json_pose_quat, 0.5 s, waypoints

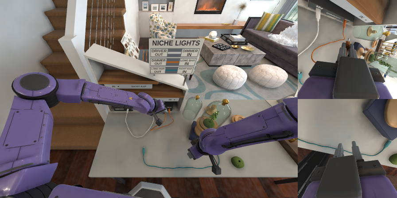R 337 -194 63, 8 5 -100, 55 -83 0, 29. L 521 -24 160, 43 -50 -75, 11 -80 59, 12. Base. Camera 129 11 675, 68 9 -73, 14 -99 0
{"right": {"position": [0.337, -0.194, 0.063], "rotation": [0.013, -0.957, -0.288, -0.045], "gripper": 0.029}, "left": {"position": [0.521, -0.024, 0.160], "rotation": [0.294, 0.929, 0.120, 0.191], "gripper": 0.012}, "base": [0.000, 0.000, 0.000]}

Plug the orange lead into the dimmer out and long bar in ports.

{"right": {"position": [0.343, -0.314, 0.063], "rotation": [0.013, -0.982, -0.170, -0.086]}, "left": {"position": [0.559, -0.085, 0.155], "rotation": [0.302, 0.926, 0.121, 0.193], "gripper": 0.000}}
